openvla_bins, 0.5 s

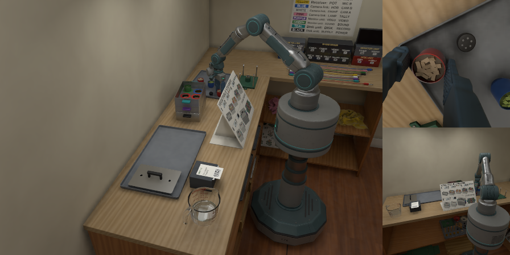R 190 -256 2235, 4 82 57, -47 -49 73, 58. Base. Camera 1116, -3 -82 -58

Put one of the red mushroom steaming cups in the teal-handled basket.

128 128 128 128 128 128 114 128 128 128
